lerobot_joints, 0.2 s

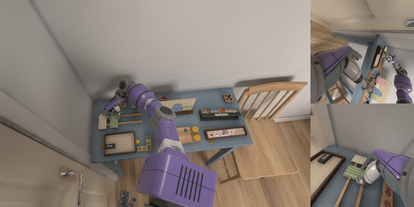R joints 43 53 -6 48 97 -77 -53, 444 -466 26, -16 39 -91, 92 39 1, 16, tips 16 24 124, 15 68 125, 6 44 67, -10 42 59. L joints 12 35 -61 122 11 -18 137, 211 -111 64, 1 -99 14, -58 11 81, 96, tips 15 12 123, 21 -106 124, 4 -106 125, -13 -107 122. Torso joints 464. Base. Camera 89 -126 979, 14 -46 -88, -96 -29 0
{"right_j1.pos": 43.4, "right_j2.pos": 52.6, "right_j3.pos": -6.5, "right_j4.pos": 47.8, "right_j5.pos": 96.7, "right_j6.pos": -76.9, "right_j7.pos": -53.3, "right_grip.pos": 17, "right_thumb_x.pos": 15.9, "right_thumb_y.pos": 24.2, "right_thumb_z.pos": 124.0, "right_index_x.pos": 15.3, "right_index_y.pos": 67.7, "right_index_z.pos": 125.1, "right_middle_x.pos": 6.4, "right_middle_y.pos": 43.6, "right_middle_z.pos": 67.1, "right_ring_x.pos": -10.1, "right_ring_y.pos": 41.9, "right_ring_z.pos": 59.4, "left_j1.pos": 11.8, "left_j2.pos": 35.3, "left_j3.pos": -61.4, "left_j4.pos": 121.7, "left_j5.pos": 11.1, "left_j6.pos": -17.7, "left_j7.pos": 137.4, "left_grip.pos": 100, "left_thumb_x.pos": 15.0, "left_thumb_y.pos": 12.0, "left_thumb_z.pos": 123.1, "left_index_x.pos": 21.1, "left_index_y.pos": -105.7, "left_index_z.pos": 124.2, "left_middle_x.pos": 4.0, "left_middle_y.pos": -106.2, "left_middle_z.pos": 125.3, "left_ring_x.pos": -12.5, "left_ring_y.pos": -106.9, "left_ring_z.pos": 121.5, "t1.pos": 464.2, "forward.pos": 0.0, "left.pos": 0.0, "turn_left.pos": 0.0}

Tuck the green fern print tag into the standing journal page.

{"right_j1.pos": 42.1, "right_j2.pos": 53.0, "right_j3.pos": -6.0, "right_j4.pos": 49.5, "right_j5.pos": 96.8, "right_j6.pos": -76.1, "right_j7.pos": -52.7, "right_grip.pos": 2, "right_thumb_x.pos": 16.0, "right_thumb_y.pos": 38.3, "right_thumb_z.pos": 121.1, "right_index_x.pos": 17.0, "right_index_y.pos": 54.2, "right_index_z.pos": 121.1, "right_middle_x.pos": 6.4, "right_middle_y.pos": 44.6, "right_middle_z.pos": 65.8, "right_ring_x.pos": -10.1, "right_ring_y.pos": 41.9, "right_ring_z.pos": 58.9, "left_j1.pos": 11.8, "left_j2.pos": 35.2, "left_j3.pos": -61.4, "left_j4.pos": 121.7, "left_j5.pos": 11.1, "left_j6.pos": -17.8, "left_j7.pos": 137.4, "left_grip.pos": 100, "left_thumb_x.pos": 15.0, "left_thumb_y.pos": 12.0, "left_thumb_z.pos": 123.1, "left_index_x.pos": 21.1, "left_index_y.pos": -105.7, "left_index_z.pos": 124.2, "left_middle_x.pos": 4.0, "left_middle_y.pos": -106.2, "left_middle_z.pos": 125.3, "left_ring_x.pos": -12.6, "left_ring_y.pos": -106.9, "left_ring_z.pos": 121.5, "t1.pos": 464.1, "forward.pos": -0.1, "left.pos": -0.1, "turn_left.pos": 0.0}
